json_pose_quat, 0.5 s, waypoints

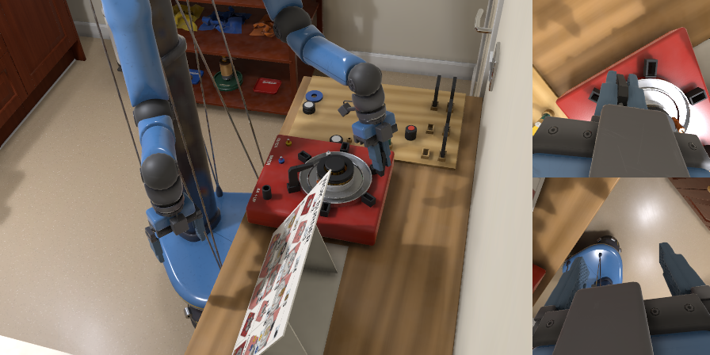R 403 -487 146, 4 -4 -100, -34 -94 2, 94. L 657 -31 156, 30 -10 -95, -34 -94 -1, 14. Base. Camera 1166 -1031 1259, -46 52 -71, 80 60 -8
{"right": {"position": [0.403, -0.487, 0.146], "rotation": [0.014, 0.985, -0.172, 0.022], "gripper": 0.094}, "left": {"position": [0.657, -0.031, 0.156], "rotation": [0.024, 0.972, -0.173, 0.159], "gripper": 0.014}, "base": [0.000, 0.000, 0.000]}

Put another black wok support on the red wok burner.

{"right": {"position": [0.402, -0.487, 0.146]}, "left": {"position": [0.659, -0.089, 0.133], "rotation": [0.015, 0.981, -0.091, 0.173], "gripper": 0.000}}
